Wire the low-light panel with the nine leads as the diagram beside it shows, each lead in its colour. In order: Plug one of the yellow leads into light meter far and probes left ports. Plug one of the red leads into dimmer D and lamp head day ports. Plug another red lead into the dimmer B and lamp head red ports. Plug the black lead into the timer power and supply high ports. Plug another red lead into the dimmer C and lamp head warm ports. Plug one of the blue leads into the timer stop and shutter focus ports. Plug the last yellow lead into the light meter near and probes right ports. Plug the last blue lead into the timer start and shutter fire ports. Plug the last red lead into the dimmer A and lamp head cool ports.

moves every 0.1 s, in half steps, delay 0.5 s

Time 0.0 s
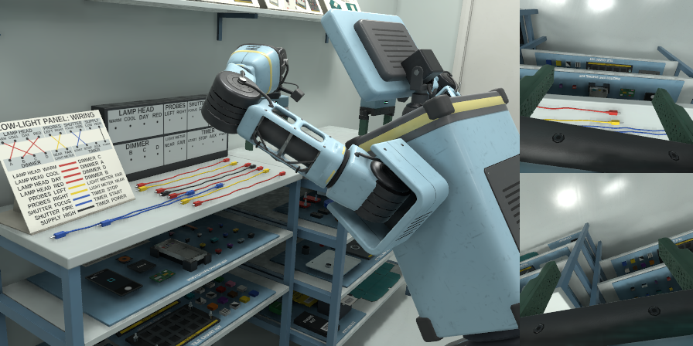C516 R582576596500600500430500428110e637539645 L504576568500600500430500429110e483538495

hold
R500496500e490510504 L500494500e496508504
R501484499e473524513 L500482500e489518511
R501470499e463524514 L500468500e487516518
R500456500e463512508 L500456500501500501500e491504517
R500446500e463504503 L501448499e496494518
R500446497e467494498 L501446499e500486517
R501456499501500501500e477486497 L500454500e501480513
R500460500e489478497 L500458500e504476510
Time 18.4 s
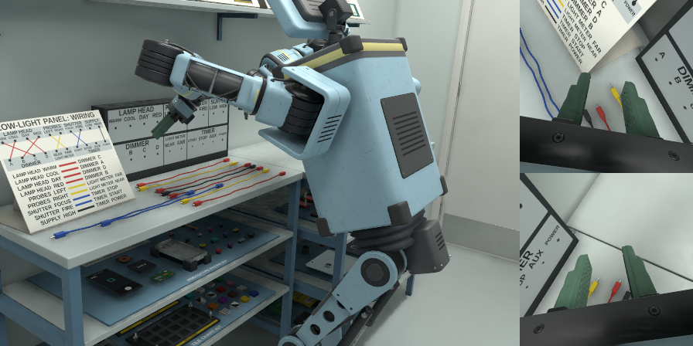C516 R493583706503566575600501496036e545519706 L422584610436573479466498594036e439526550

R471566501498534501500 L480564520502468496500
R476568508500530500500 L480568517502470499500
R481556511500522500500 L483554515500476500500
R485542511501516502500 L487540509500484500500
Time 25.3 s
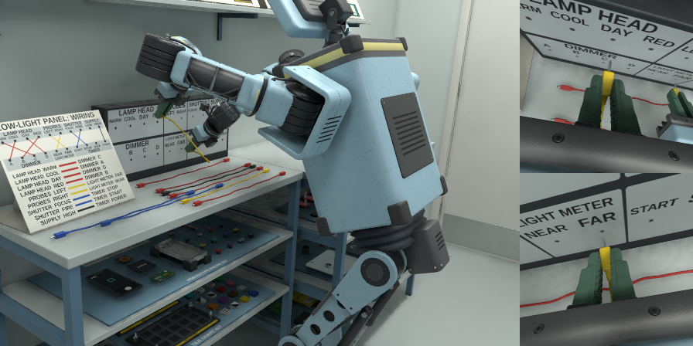C516 R439607681440567544559500581011e527532693 L421571641450579536559500581011e440521544

R490500507
R489500508
R487500509
R487500509
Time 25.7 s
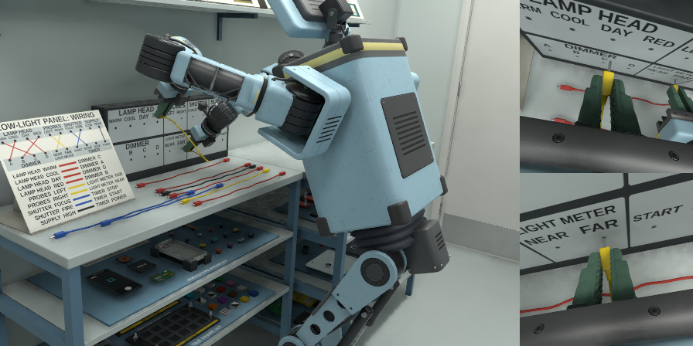C516 R437607682440567544559500581011e527533693 L421571641450579536559500581011e440521544

R484500512
R482500513
R479500515
R481500514
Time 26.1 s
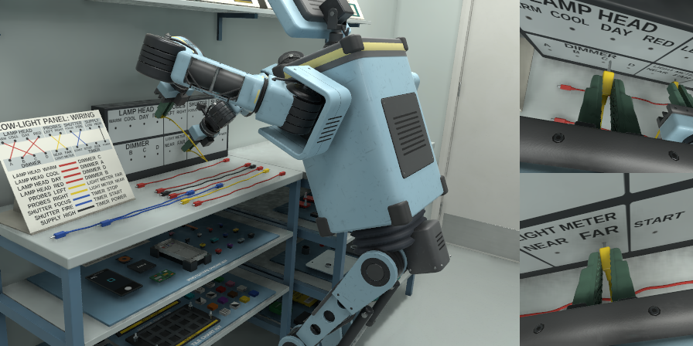C516 R436607683440567543559500581011e526533692 L421571641450579536559500581011e440521544

R477500516
R474500519
R495504504500500500500
R495502504501500502500
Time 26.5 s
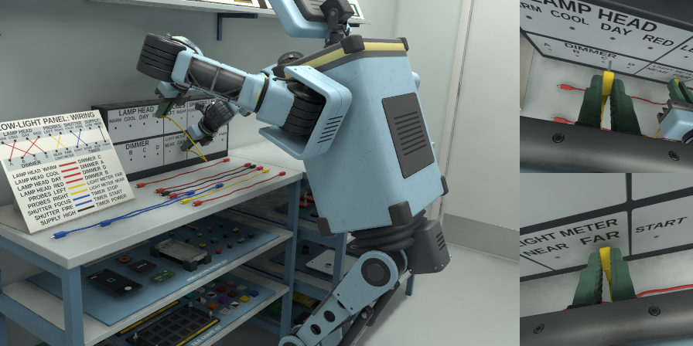C516 R434607684440568543559500581011e526534692 L421571641450579536559500581011e440521544

hold
hold
hold
hold
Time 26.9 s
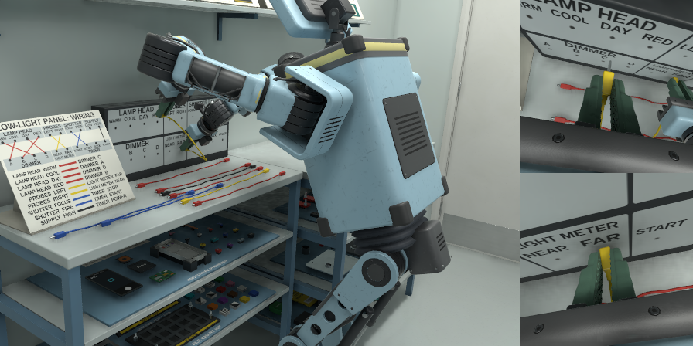C516 R434607684441568543559500581011e526534692 L422571640450579536559500581011e440521544

R496502501500498503500
hold
R498500501
hold
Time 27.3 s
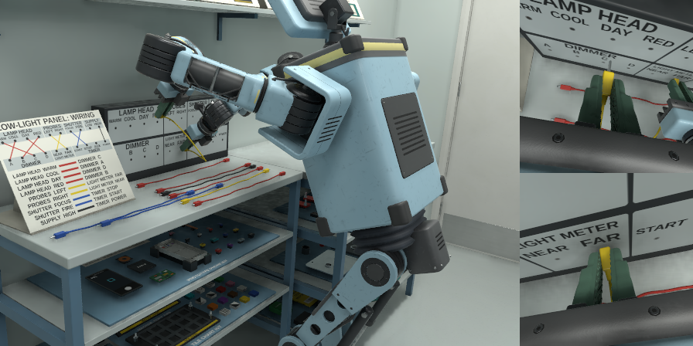C516 R434607684441568544559500581011e526534692 L421571641450579536558500581011e440521544

R497500500501500502500
hold
hold
R497500500500500500510
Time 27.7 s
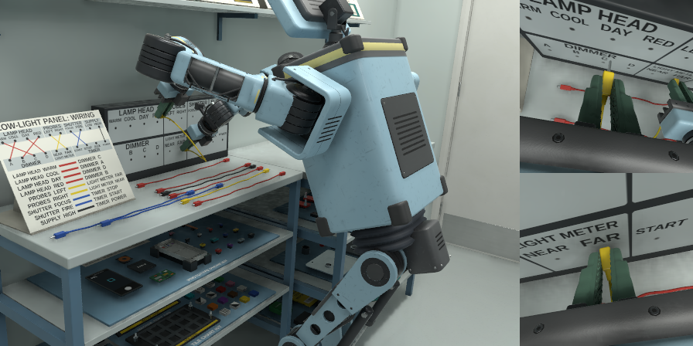C516 R434607684440567543559500581011e526534693 L421571641450579536559500581011e440521544

hold
hold
R501502502
R503500500
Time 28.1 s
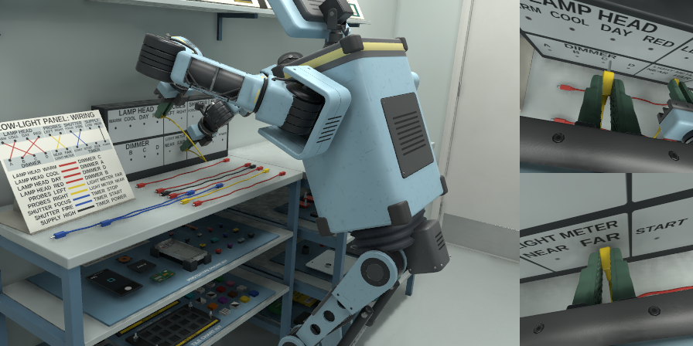C516 R434607684440567544559500581011e526534692 L421571641450579536559500581011e440521544

R506494495
R515484489
R524470482
R535460477 L501500502
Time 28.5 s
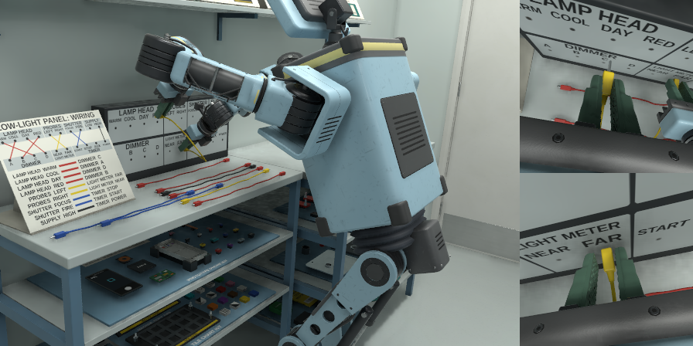C516 R434608684440567544559500581021e526534692 L421571641450579536559500581011e440521544

R545456480500502500500 L509502513
R550454491500506500500 L523506528
R562452514500512500500e535452521 L539510551
R573452536500516500500e547450528 L551514570
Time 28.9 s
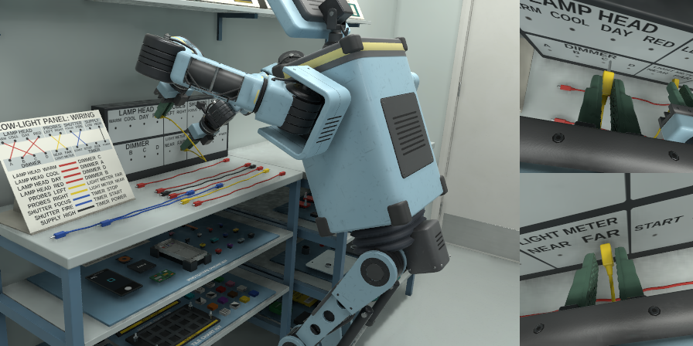C516 R437604681440567543559500581021e528531693 L421571641450579536559500581011e440521544

R576452551500520500500 L554516577
R582454559499522498500 L550520575
R582448559499524498500 L529516563
R582450559502524499500 L506516545
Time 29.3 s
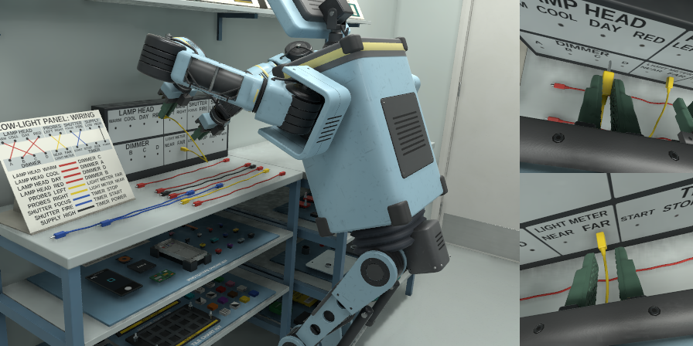C516 R449594680442567546562500578021e534522697 L425573647451579536559500581011e440521551

R582452559502524499500e573462526 L485516531
R582452559499524498500e576472526 L476514522
R576456554499522498500e573496533 L482510513
R566462546500518500500e564506530 L490504507
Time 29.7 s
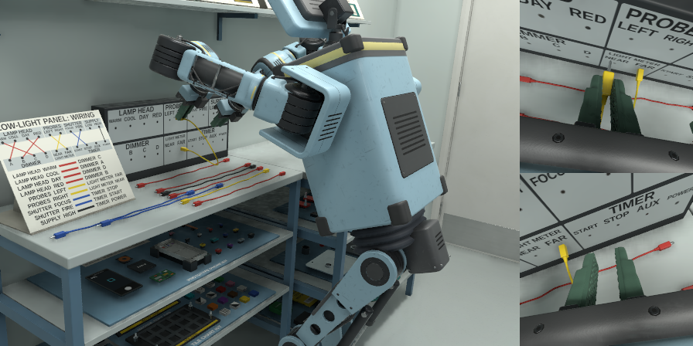C516 R467583692449567554574501568021e548513705 L435576663450579536558500581011e444522569

R545476532500514500500 L495504504
R523484518
R510496507
R502498503502502499500
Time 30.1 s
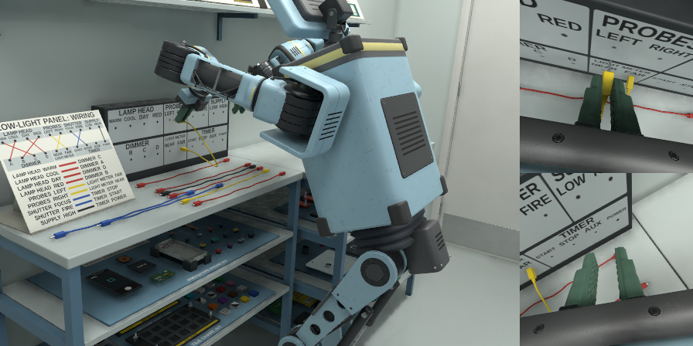C516 R484572703459567562584500555021e564508712 L432579668451579536558500581011e445525573

hold
hold
hold
L497498502
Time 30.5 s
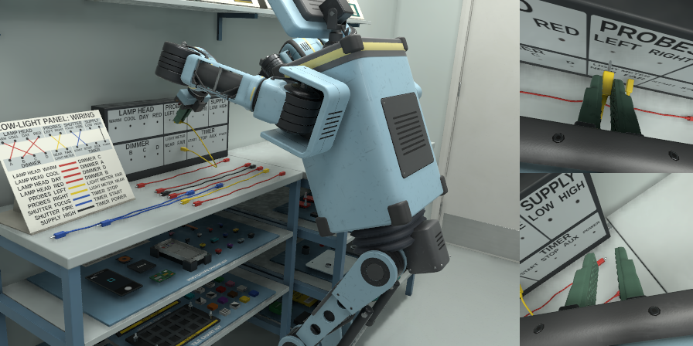C516 R491569708463567564587501550021e571508715 L431580669451579536559500581011e445526573

L495498506
L495500506
L493502507
L490500507
L490500507
